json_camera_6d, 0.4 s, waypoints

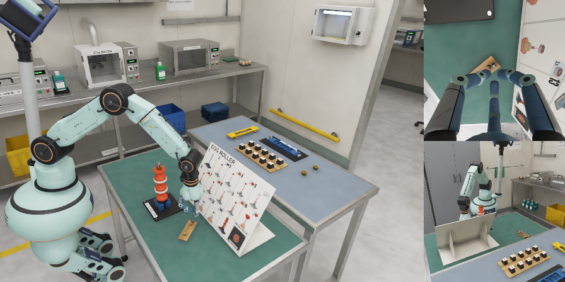R -82 298 1183, 0 88 48, 100 0 0, 15, tips 0 -15 147, 13 8 146, -13 8 146. Base. Camera 902, 1 -88 -48
{"arm": {"position": [-0.082, 0.298, 1.183], "rotation": [0.000, -0.475, 0.880, 1.000, -0.001, -0.001], "gripper": 0.015, "thumb": [0.000, -0.015, 0.147], "index": [0.013, 0.008, 0.146], "middle": [-0.013, 0.008, 0.146]}, "base": [0.000, 0.000, 0.000]}

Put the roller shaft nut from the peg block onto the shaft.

{"arm": {"position": [-0.083, 0.342, 1.206], "rotation": [0.072, -0.478, 0.876, 0.997, 0.041, -0.059], "gripper": 0.015, "thumb": [0.000, -0.015, 0.147], "index": [0.013, 0.008, 0.146], "middle": [-0.013, 0.008, 0.146]}, "base": [0.000, 0.000, 0.000]}
